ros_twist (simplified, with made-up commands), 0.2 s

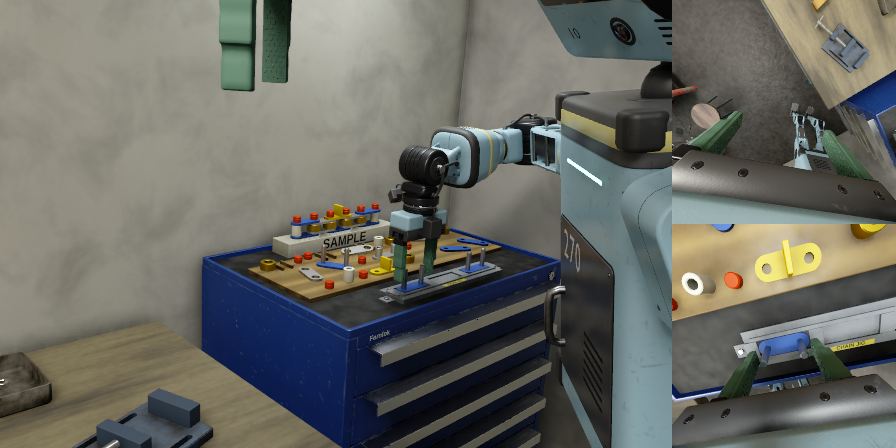R 290 -380 1005, 0 0 -100, -67 -74 0, 72. L 440 362 1399, 0 0 -100, 0 -100 0, 110. Base. Camera 331 850 1418, 9 -96 -26, -99 -11 6

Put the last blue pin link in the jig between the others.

right_twist: {linear: {x: -0.001, y: 0.000, z: 0.082}, angular: {x: 0.00, y: 0.00, z: 0.00}}
right_gripper: {position: 0.072}
left_twist: {linear: {x: 0.000, y: 0.000, z: 0.000}, angular: {x: 0.00, y: 0.00, z: 0.00}}
left_gripper: {position: 0.110}
cmd_vel: {linear: {x: 0.000, y: 0.000}, angular: {z: 0.00}}
